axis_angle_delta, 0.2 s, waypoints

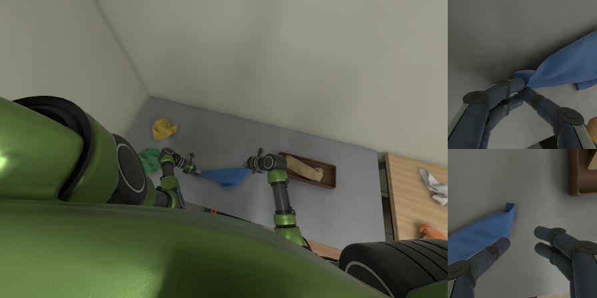R 399 -56 962, 16 -7 -99, 1 -100 7, 30, tips 0 -24 146, 12 23 146, -12 23 146. L 304 251 837, 0 -42 -91, 0 -91 42, 0, tips 0 6 146, 12 -6 147, -12 -5 147. Base. Head 18 66. Camera 89 19 1823, 39 13 -91, 30 -95 0

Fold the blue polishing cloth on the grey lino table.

right position: 1.7 5.8 -1.8; rotation: 0.82 -0.58 -0.01 4.5; gripper: 3.0; thumb: 0.0 0.0 0.0; index: 0.0 0.0 0.0; middle: 0.0 0.0 0.0
left position: 0.0 -0.1 0.0; rotation: 0.97 0.18 0.17 0.2; thumb: 0.0 -1.0 -0.4; index: 0.0 0.7 -0.3; middle: 0.0 0.8 -0.3
base: 0.0 0.0 0.0
